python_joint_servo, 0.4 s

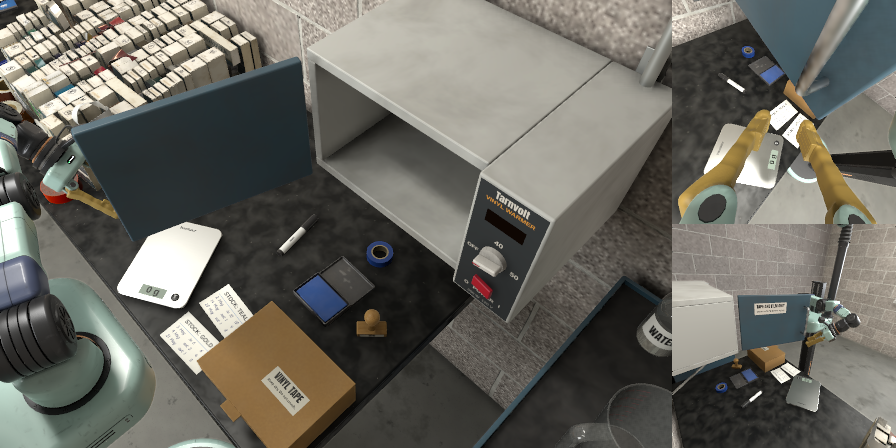R joints -72 78 25 -37 110 -52, 278 258 1051, 39 -65 -66, -86 -52 0, 34. Torso joints 836. Camera 143 -479 1795, 39 46 -80, 73 -69 -3
arm.servo_j([-1.256, 1.360, 0.431, -0.651, 1.917, -0.904])
arm.gripper.move(0.034)
torso.move(0.836)

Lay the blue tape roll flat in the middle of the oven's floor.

arm.servo_j([-1.257, 1.329, 0.456, -0.651, 1.923, -0.907])
torso.move(0.800)
